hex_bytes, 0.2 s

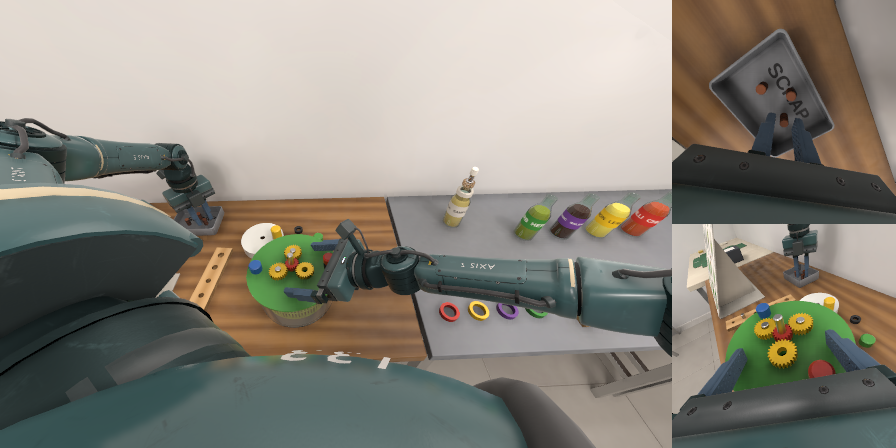R -64 439 300, -82 46 33, 37 -2 93, 110. L -398 530 541, 1 100 1, 68 -1 73, 24. Base. Head 34 46. Camera 1412, 0 72 70, 100 0 0

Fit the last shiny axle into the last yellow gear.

8008008008008008000007EB80A6DD8058067CCC73800800800800800
